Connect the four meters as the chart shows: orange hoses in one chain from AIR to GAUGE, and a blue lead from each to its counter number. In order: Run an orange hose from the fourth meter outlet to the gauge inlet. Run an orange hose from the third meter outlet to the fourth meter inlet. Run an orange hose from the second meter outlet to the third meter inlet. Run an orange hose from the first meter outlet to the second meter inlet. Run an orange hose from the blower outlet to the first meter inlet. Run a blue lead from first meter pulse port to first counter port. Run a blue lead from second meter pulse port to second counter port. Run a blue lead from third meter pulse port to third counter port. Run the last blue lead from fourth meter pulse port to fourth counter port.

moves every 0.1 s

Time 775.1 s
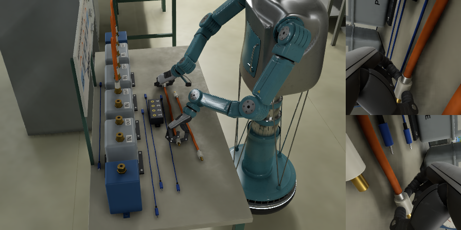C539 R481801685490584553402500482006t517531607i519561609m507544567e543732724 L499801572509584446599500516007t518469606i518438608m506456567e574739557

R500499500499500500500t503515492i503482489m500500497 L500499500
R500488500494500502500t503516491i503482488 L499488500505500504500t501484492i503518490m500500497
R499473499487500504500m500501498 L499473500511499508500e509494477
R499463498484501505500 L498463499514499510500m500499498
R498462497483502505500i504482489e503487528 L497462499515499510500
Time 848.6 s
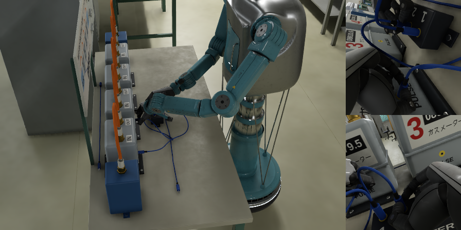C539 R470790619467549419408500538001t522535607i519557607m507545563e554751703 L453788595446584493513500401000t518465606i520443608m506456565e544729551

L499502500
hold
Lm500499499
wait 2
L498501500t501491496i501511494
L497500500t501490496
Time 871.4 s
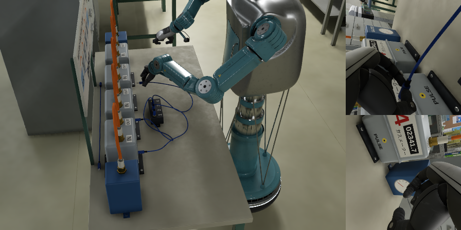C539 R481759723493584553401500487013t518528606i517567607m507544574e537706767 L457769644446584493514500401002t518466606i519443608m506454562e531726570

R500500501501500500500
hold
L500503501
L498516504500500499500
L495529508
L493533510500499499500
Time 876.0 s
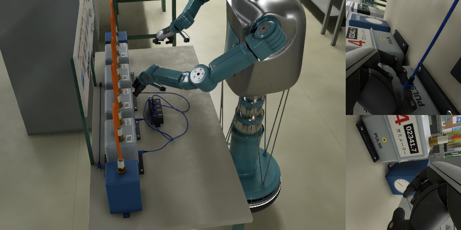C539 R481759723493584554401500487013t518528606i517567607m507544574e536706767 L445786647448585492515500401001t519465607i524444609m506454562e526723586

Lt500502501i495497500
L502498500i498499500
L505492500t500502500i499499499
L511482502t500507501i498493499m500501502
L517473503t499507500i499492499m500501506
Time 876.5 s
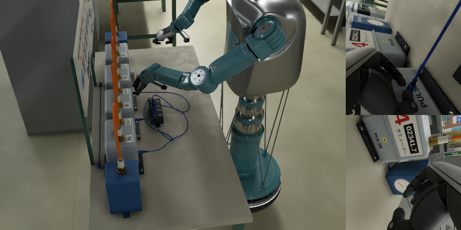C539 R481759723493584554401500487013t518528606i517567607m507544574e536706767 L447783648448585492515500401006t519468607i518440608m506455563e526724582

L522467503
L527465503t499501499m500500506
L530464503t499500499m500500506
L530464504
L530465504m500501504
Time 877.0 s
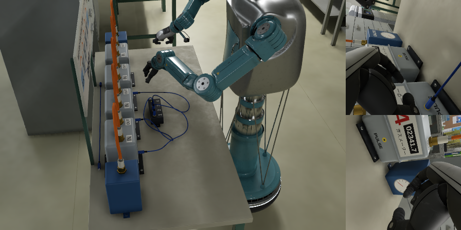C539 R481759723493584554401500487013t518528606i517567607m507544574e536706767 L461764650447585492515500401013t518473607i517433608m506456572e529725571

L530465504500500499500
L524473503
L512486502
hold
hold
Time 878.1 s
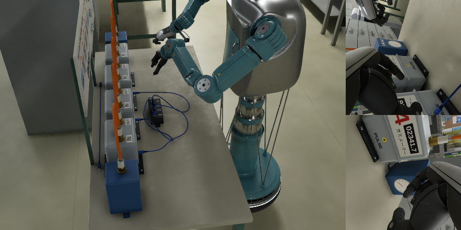C539 R481759723493584554401500487013t518528606i517567607m507544574e536706767 L471754651448585492515500401042t518490623i514410625m506457574e529724568

Lt498522500i501486499
Lt498511498i501494498
hold
hold
hold
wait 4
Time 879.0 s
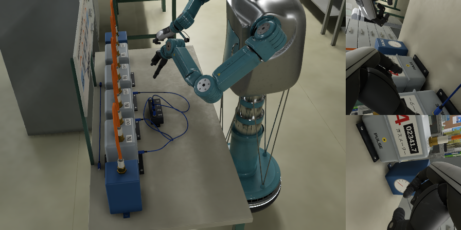C539 R481759723493584554401500487013t518528606i517567607m507544574e536706767 L471754651448585492515500401069t515512623i516399625m506457574e529724568

R500496489500493497500 L508505489500495500500t500494501i500501500
R500493477500486494500 L517510478500489500500t500488501i500506500
R500491471499482493500 L521513472501487500500t500484501i500510500
R500491472498482493500 L521512472501487500500t500486500
R500491473497482493500 L520513473500486499500t500487500i500509499
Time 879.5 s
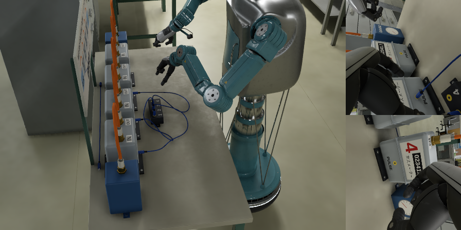C539 R480755711488586550408510461013t518528606i517567607m507544574e533706765 L480759639451585483533501406047t515495624i516409625m506457574e538730561

R500491472497482494500 L520513473500486499500t500486500i500511500
R500491472496482495500 L521513472500486499500t500486500i500512500e524510483
R500490472495482496500 L522513471500486500500t500489500i500512500e525509483
R500490472494482497500 L522513471500486500500t500491500i500512500
R500491472494482498500 L521514471500486499500t500492500i500512500
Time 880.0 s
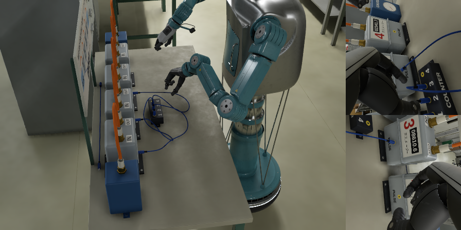C539 R480750695480591537427512432013t518528606i517567607m507544574e529704764 L492766623457586472556501417021t515478624i516427626m506457574e552736552

R500491472493483500500 L521513471500486499500t500492500i500510500
R501491472493483501500 L521513471500486500500t500497499i500505499
R501491473492483503500e498496500 L521513472500486500500t501484496i502517495m500500498
R501491473492483505500 L520513472500486499500t500498500i500502500m500499500
R501492475493483506500 L519513473500487499500t501493498i501508498m500500499
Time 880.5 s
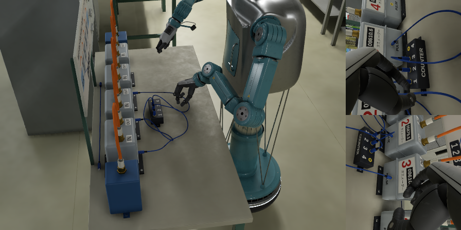C539 R480745680466593517452499412013t518528606i517567607m507544574e528703763 L503773608467587463575501434003t516467623i516441624m506456573e567738545

R501493475493483507500 L519513474500487500500t502482493i503517493m500500497
R501493476493484508500 L519512474500487500500t500500501i499500500m500500501
R501493477494485509500 L518511475499488499500t500494499i500505499m500500499
R501493477494485510500 L517511476499488499500t499511504i498487504m500500503e517495490
R500494478494485511500 L517511476500488500500i498490503
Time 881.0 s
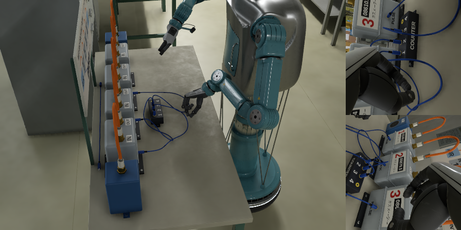C539 R480742668452588497477484404013t518528606i517567607m507544574e528705762 L512778596476587457587500451000t516461622i517446623m506456573e579737540

R501494478495485511500 L517511476500489500500t499509502
R501494479495485512500 L517510477500489499500
R500494479496486512500 L516510478500489499500
R500495480496486512500 L515510478500489500500
R501495479497486512500 L515510477500490500500
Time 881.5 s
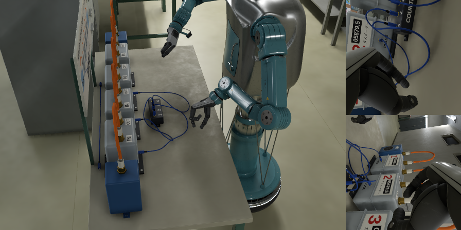C539 R480738655437573473511474404013t518528606i517567607m507544574e526707760 L522784582486587454596500472009t515470624i515436626m506456575e588733535

R501495481497487512500 L515509479500490500500
R500497488498492508500 L509506487
hold
R500500500500499500500 L500500500
hold
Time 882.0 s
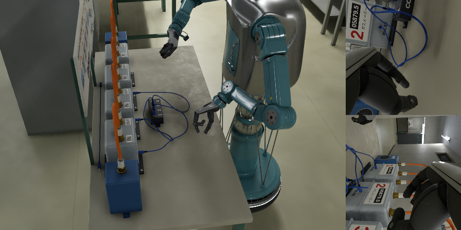C539 R480737650434566465523474406013t518528606i517567607m507544574e524707758 L526786578489587453598500478009t515470624i515436626m506456575e592731533

hold
L500500500
B498503497
B494508491
L501500499500499500500 B489514484
L501500499 B484520478
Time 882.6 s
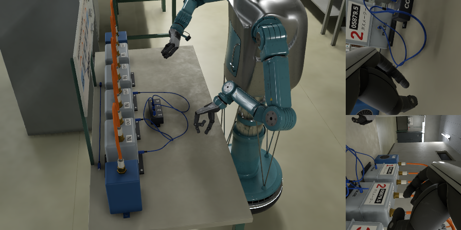C539 R483737650433567467520474406013t518528606i517567607m507544574e530707757 L527786577488587453597500476009t515470624i515436626m506456575e592731531

B480525472
B477530466
B474535460
B470540455
B467544451
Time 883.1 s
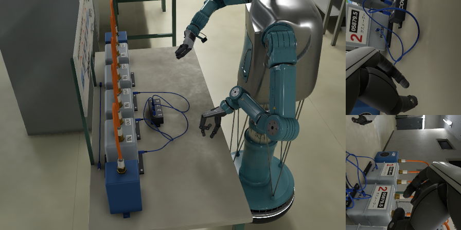C539 R499737649429566476507474404013t518528606i517567607m507544574e560707749 L532786570482587455593500464009t515470624i515436626m506456575e591731516

B465547448
B463550444
B461553441
B460556438
B459557437
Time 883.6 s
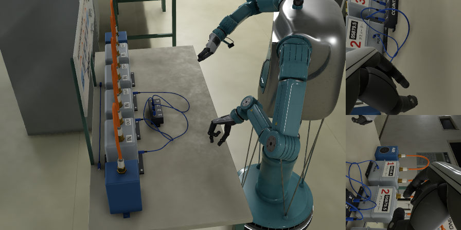C539 R525737643426566492487474404013t518528606i517567607m507544574e606707727 L540786559473587459583500444009t515470624i515436626m506456575e586731493

B458558436
R499500500 B458558436
B458558436
B459556437
B460555439
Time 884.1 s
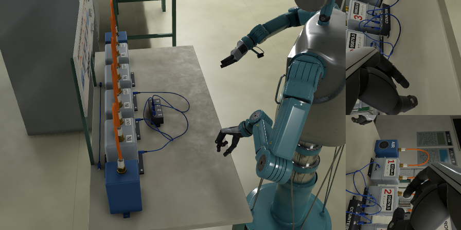C539 R551736629426566511464474411013t518528606i517567607m507544574e650707691 L545786544464587467567500426009t515470624i515436626m506456575e574731469

B462553441
B464550444
B466546448
B468543452
B471539457
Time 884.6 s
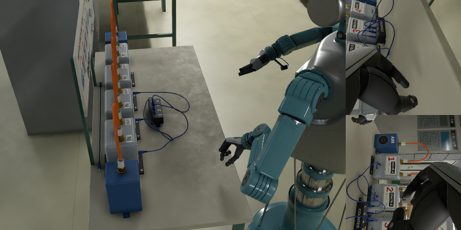C539 R569736613430566526446474420013t518528606i517567607m507544574e679707654 L546786531458587476550500414009t515470624i515436626m506456575e559731452

B474534462
B478528467
B482523473
B486518479
B490513486
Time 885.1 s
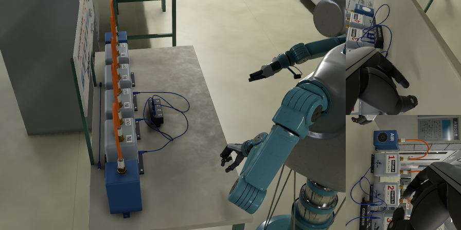C539 R578736603433566534437474427013t518528606i517567607m507544574e692707630 L546786523455587481540500408009t515470624i515436626m506456575e549731444

B494507492
B497503496
B494504491
B487509480
B480515468
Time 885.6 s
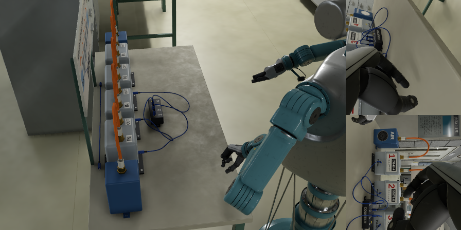C539 R582737601435567536434474430013t518528606i517567607m507544574e697707622 L547786523455587482536500407009t515470624i515436626m506456575e546731442

B473521457
B467526448
B463531440
B460534433
B457537427
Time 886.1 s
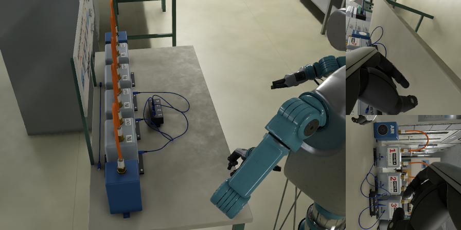C539 R602736587444566549421474444013t518528606i517567607m507544574e719707585 L552786518452587492516500401009t515470624i515436626m506456575e535731440

B454538424
B453539422
B453539422
B455539424
B457537427
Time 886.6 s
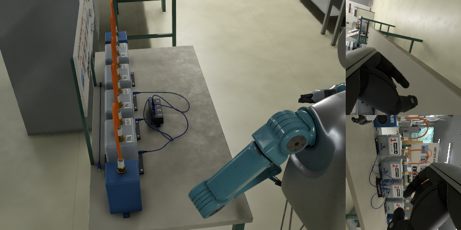C539 R626736561460566563408474470013t518528606i517567607m507544574e737707526 L557786510452587507487500401009t515470624i515436626m506456575e519731441

B459534432
B463531439
B468527447
B473522455
B479516466
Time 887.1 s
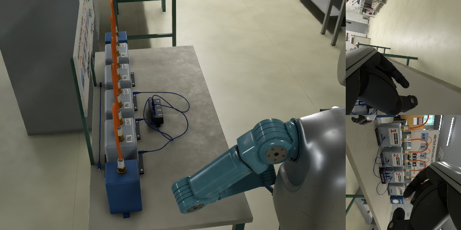C539 R637736539475566571404474491013t518528606i517567607m507544574e739707480 L560786504454587517465500406009t515470624i515436626m506456575e507731444

B486510477
B493505488
B497504496
B495509497
B491519493
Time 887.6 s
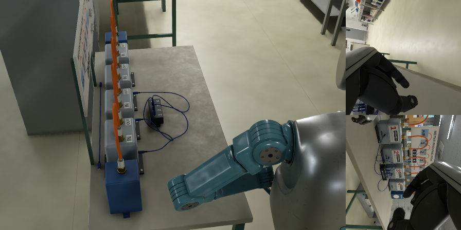C539 R639737534479567571404474496013t518528606i517567607m507544574e736707469 L559786503455587519461500408009t515470624i515436626m506456575e503731445

B486529488
B482538485
B478545482
B476551480
B474556478
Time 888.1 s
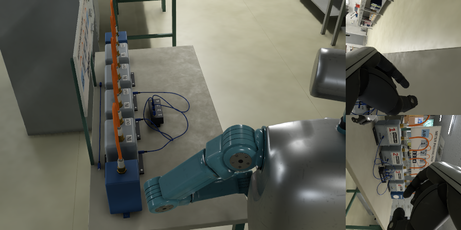C539 R623737523483566573404474501013t518528606i517567607m507544574e717707454 L542786497456587522455500410009t515470624i515436626m506456575e483731443

B473559477
B472560476
B472561476
B473559477
B474556478
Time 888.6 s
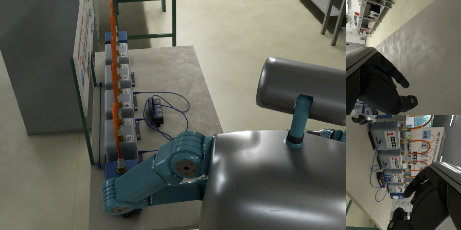C539 R600736511489566574404474509013t518528606i517567607m507544574e685707432 L517786491458587525448500414009t515470624i515436626m506456575e451731443

B476551479
B479545482
B482538485
B486530488
B490521491
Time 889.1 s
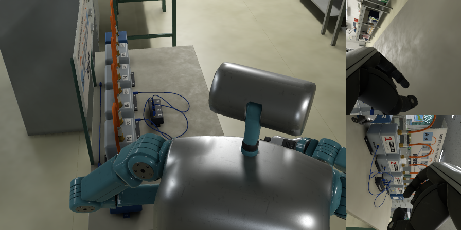C539 R579736501494566575405474516013t518528606i517567607m507544574e662707418 L495786488461587528442500418009t515470624i515436626m506456575e428731444

B495512495
hold
hold
hold
hold
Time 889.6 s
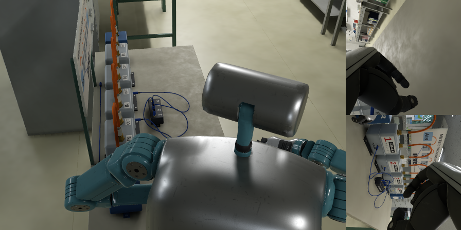C539 R577737500495566575405474517013t518528606i517567607m507544574e659707417 L493786488461587529441500419009t515470624i515436626m506456575e426731444

hold
hold
hold
L490500492494505498500
L480500483489510496500
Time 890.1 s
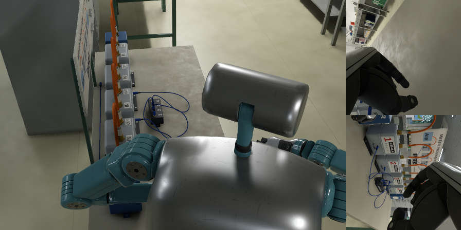C539 R577737500495566575405474517013t518528606i517567607m507544574e659707416 L490786485464589526438497422009t515470624i515436626m506456575e423729445

L475499479487512495500
L476499478486513495500
L476499478486512494500
L476499479486512494500
L475500479486512493500
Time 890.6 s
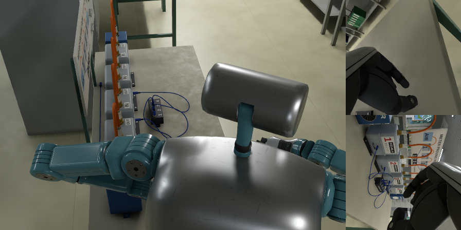C539 R577737500495566575405474517013t518528606i517567607m507544574e659707416 L478786473477597510421488440009t515470624i515436626m506456575e407702449

L473500480486512493500
L472500480487512493500
L470500481488513493500
L467500482488514492500
L464499484490514492500
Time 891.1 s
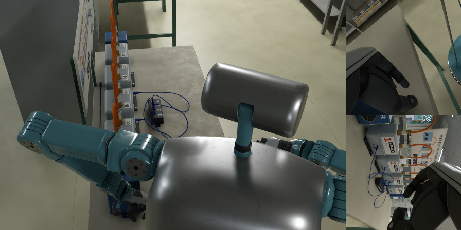C539 R577737500495566575405474517013t518528606i517567607m507544574e659707416 L463786463491599492408488463009t515470624i515436626m506456575e404678453

L463499488493513493500
L464499493496511494500
L464499496498511494500e498490492
L458499501501512494500
L451499507505513494500
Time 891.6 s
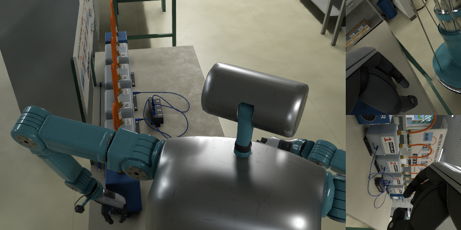C539 R577736500495566575405474517013t518528606i517567607m507544574e659707416 L442785461500600490401498485009t515470624i515436626m506456575e404670449

L449499516509512494500
L451499523511510494500
L458500531513507496500
L465500538514505498500
L475500545514502500500
